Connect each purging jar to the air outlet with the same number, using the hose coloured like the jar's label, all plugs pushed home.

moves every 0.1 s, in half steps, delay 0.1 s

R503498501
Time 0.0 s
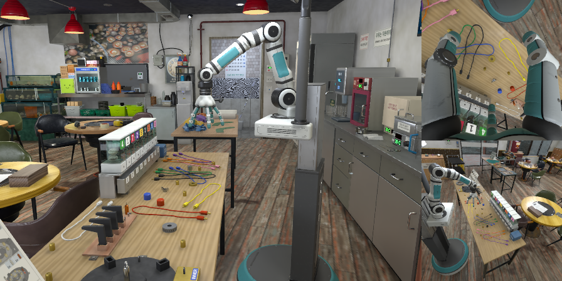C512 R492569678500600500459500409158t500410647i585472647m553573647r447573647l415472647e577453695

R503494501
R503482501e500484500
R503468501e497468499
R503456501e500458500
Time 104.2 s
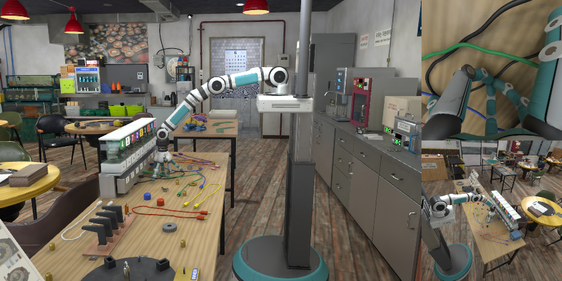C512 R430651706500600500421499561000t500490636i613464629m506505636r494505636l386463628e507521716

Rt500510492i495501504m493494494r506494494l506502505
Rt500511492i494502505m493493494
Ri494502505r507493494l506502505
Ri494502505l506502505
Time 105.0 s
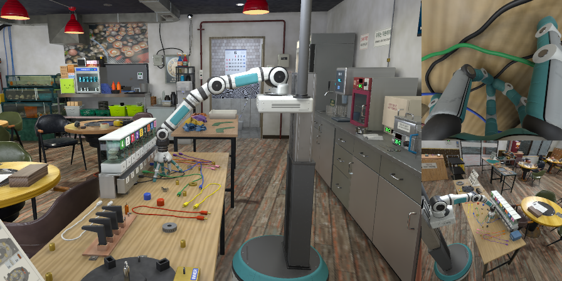C512 R430651706500600500421500561000t500492636i603467637m506505636r494505636l391464632e507521716

Ri493502504l506503505
hold
hold
R507500502i493502504
R507494502
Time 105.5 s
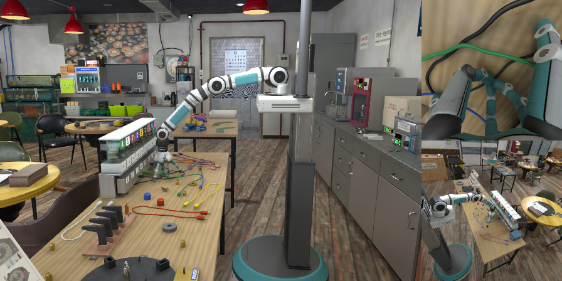C512 R430650706500600500421500561000t500491636i600468639m506505636r494505637l392465633e507520716

R505488503l506502505
R502484501i494502503l506502505
R502480501i495501503l506502504
R502480501i496501502l506502504
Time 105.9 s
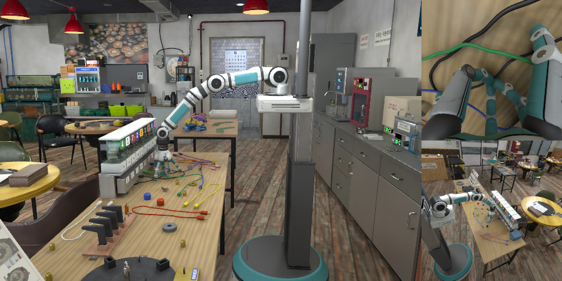C512 R430648706500600500421500561000t500492636i594470642m506505636r494505637l398467638e506517716

R502486501i497501502l507502504
Ri497501502l507502504
Rl507502504
Ri498501501l506502503
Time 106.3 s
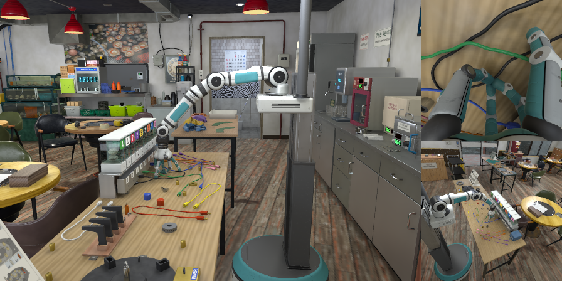C512 R430646706500600500421500561000t500492636i590471645m506505636r494505637l406470643e506515716

R503492503
R508468506l503501501
R512440511
R513430517
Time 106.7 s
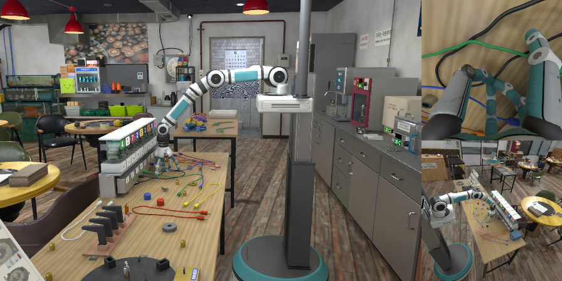C512 R431642706500600500421500561000t500492636i589471645m506505636r494505637l411471645e506512716

R519436522
R525450543
R531462564
R537472579
